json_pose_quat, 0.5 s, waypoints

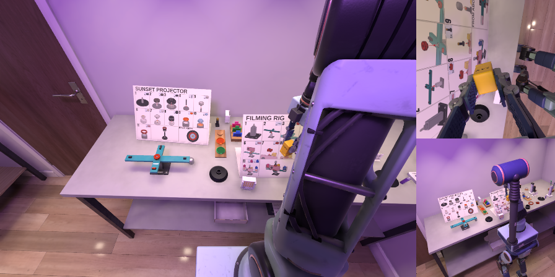R 419 -174 236, 0 -1 -100, -95 -30 1, 31. Base. Head 0 46. Camera 1 135 695, 70 0 -72, 0 -100 0
{"arm": {"position": [0.419, -0.174, 0.236], "rotation": [0.006, 0.808, -0.589, 0.002], "gripper": 0.031}, "base": [0.000, 0.000, 0.000], "head": [0.000, 0.799]}

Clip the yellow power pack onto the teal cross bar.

{"arm": {"position": [0.469, -0.007, 0.263], "rotation": [0.000, 0.908, -0.418, 0.001], "gripper": 0.000}}
